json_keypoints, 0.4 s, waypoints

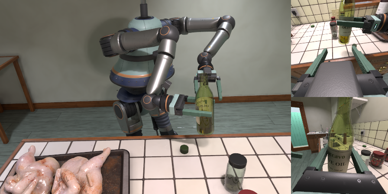R 592 -217 1104, 91 41 6, 42 -90 -10, 62. L 513 -96 1065, 60 -70 -38, -76 -65 1, 80. Camera 938 -822 1539, -65 58 -49, 69 73 -6
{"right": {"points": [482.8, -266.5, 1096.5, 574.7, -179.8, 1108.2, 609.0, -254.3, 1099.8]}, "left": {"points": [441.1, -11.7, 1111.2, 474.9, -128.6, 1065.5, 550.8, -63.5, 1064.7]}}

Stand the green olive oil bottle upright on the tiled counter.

{"right": {"points": [501.6, -233.9, 1060.5, 587.5, -142.6, 1059.3, 623.7, -205.5, 1059.0]}, "left": {"points": [440.4, -12.3, 1112.4, 474.4, -129.2, 1066.8, 550.3, -64.1, 1066.1]}}
